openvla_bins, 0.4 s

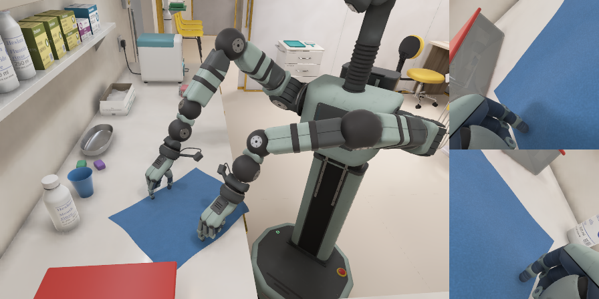R -199 131 856, -5 83 55, -68 38 -63, 33, tips 12 8 104, 13 70 106, 5 37 62, -9 34 56. L -35 221 736, -6 82 57, 73 -36 58, 33, tips 12 -8 104, 12 -69 105, 5 -36 62, -9 -34 56. Camera 610, 4 -83 -56

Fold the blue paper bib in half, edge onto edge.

125 129 126 128 128 128 37 128 129 128 128 123 128 128 128 128 128 128 128 126 129 126 128 128 128 71 128 126 128 128 132 128 128 128 128 128 128 128
